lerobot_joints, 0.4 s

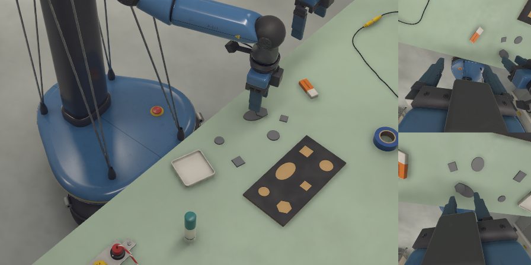R joints -21 31 57 0 -88 6, 580 -29 62, 0 0 -100, 26 -97 0, 43. L joints -6 27 85 0 -112 6, 583 163 181, 0 0 -100, 0 -100 0, 94. Torso joints 762. Camera 1101 -971 1295, -36 49 -79, 79 62 2
{"right_j1.pos": -20.5, "right_j2.pos": 31.0, "right_j3.pos": 57.0, "right_j4.pos": -0.2, "right_j5.pos": -88.1, "right_j6.pos": 5.6, "right_grip.pos": 45, "left_j1.pos": -6.1, "left_j2.pos": 27.0, "left_j3.pos": 85.2, "left_j4.pos": 0.0, "left_j5.pos": -112.2, "left_j6.pos": 6.1, "left_grip.pos": 100, "t1.pos": 761.6}

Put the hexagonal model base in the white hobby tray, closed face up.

{"right_j1.pos": -21.6, "right_j2.pos": 33.7, "right_j3.pos": 50.0, "right_j4.pos": -0.2, "right_j5.pos": -83.8, "right_j6.pos": 6.0, "right_grip.pos": 45, "left_j1.pos": -6.0, "left_j2.pos": 27.0, "left_j3.pos": 85.2, "left_j4.pos": 0.0, "left_j5.pos": -112.2, "left_j6.pos": 6.1, "left_grip.pos": 100, "t1.pos": 761.6}
